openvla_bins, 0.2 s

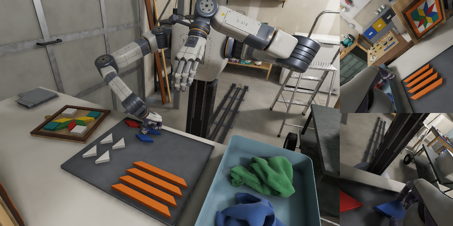R -89 89 1001, -4 86 52, 77 -31 56, 20, tips 17 22 107, 17 70 108, 6 43 74, -10 40 66, -22 39 60. L 44 -107 660, -3 86 52, 45 -45 77, 96, tips 15 12 123, 21 -106 124, 4 -106 125, -13 -107 122, -28 -104 102. Base. Camera 608, 3 -86 -52

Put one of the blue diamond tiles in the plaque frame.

128 128 128 128 128 128 14 128 128 127 129 128 127 128 128 126 128 128 126 129 129 126 128 128 128 128 128 128 255 128 128 128 128 128 128 128 128 128 128 128 128 128 128 128 128 128 128
